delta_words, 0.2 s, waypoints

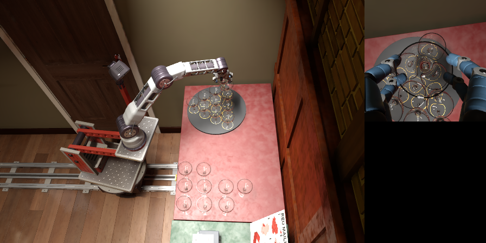R 66 1619 1427, 7 93 37, 98 0 -18, 74, tips 18 -48 147, 18 43 146, -18 40 146, -18 -43 146. Base. Camera 1852, -11 82 56, 99 13 0

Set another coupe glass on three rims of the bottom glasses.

R right 1 down 11 close 15t500507500i500488499m500488499r500514499 B500500500
